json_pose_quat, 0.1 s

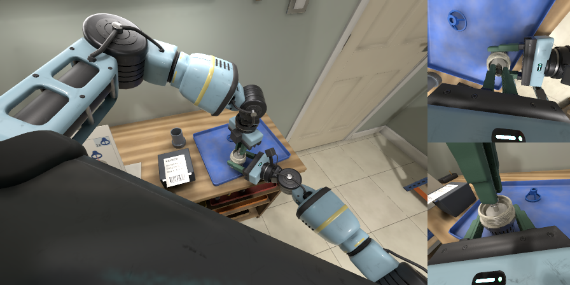R 496 87 48, 26 93 -25, 96 -27 0, 60. L 495 75 109, 0 1 -100, -56 -83 -1, 15. Base. Head 23 52. Camera 139 29 585, 57 24 -78, 39 -92 0
{"right": {"position": [0.496, 0.087, 0.048], "rotation": [0.370, -0.631, -0.475, -0.489], "gripper": 0.060}, "left": {"position": [0.495, 0.075, 0.109], "rotation": [0.004, -0.956, 0.295, 0.002], "gripper": 0.015}, "base": [0.000, 0.000, 0.000], "head": [0.400, 0.900]}

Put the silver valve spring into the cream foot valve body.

{"right": {"position": [0.495, 0.087, 0.048], "rotation": [0.371, -0.630, -0.475, -0.490], "gripper": 0.050}, "left": {"position": [0.495, 0.076, 0.099], "rotation": [0.004, -0.956, 0.295, 0.001], "gripper": 0.013}, "head": [0.399, 0.898]}
